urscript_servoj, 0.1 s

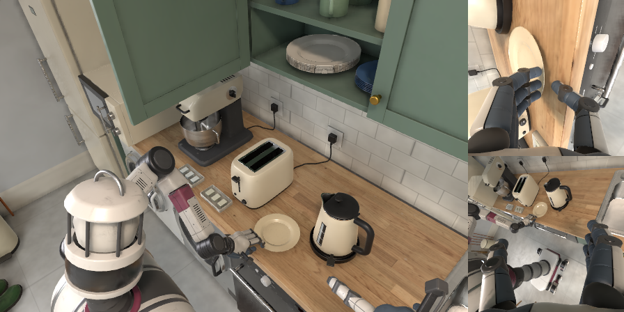R joints 155 86 75 116 -52 -83 112, 381 -317 1448, 48 58 -66, 47 -81 -37, 126, tips 0 -75 145, 23 74 147, 0 74 147, -23 74 147. L joints 91 34 41 117 5 62 -57, 536 170 938, 75 -8 -66, -65 7 -75, 15, tips 0 18 144, 23 -16 146, 0 -15 146, -23 -15 146. Torso joints 350. Camera 51 -397 2045, 45 60 -66, 75 -65 -8
servoj([2.7076, 1.4997, 1.3088, 2.0190, -0.9067, -1.4467, 1.9615]) # right
rq_move(0) # right
set_thumb([0.000, -0.075, 0.145]) # right
set_index([0.023, 0.074, 0.147]) # right
set_middle([0.000, 0.074, 0.147]) # right
set_ring([-0.023, 0.074, 0.147]) # right
servoj([1.5807, 0.5905, 0.7217, 2.0379, 0.0918, 1.0822, -1.0000]) # left
rq_move(224) # left
set_thumb([0.000, 0.018, 0.144]) # left
set_index([0.023, -0.016, 0.146]) # left
set_middle([0.000, -0.015, 0.146]) # left
set_ring([-0.023, -0.015, 0.146]) # left
set_torso([0.350])

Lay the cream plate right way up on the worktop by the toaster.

servoj([2.7074, 1.5021, 1.3086, 2.0225, -0.9081, -1.4457, 1.9622]) # right
servoj([1.5822, 0.6697, 0.7108, 2.1618, 0.0066, 1.1736, -1.0010]) # left
rq_move(222) # left
set_thumb([0.000, 0.018, 0.145]) # left
set_index([0.023, -0.015, 0.146]) # left
set_torso([0.351])
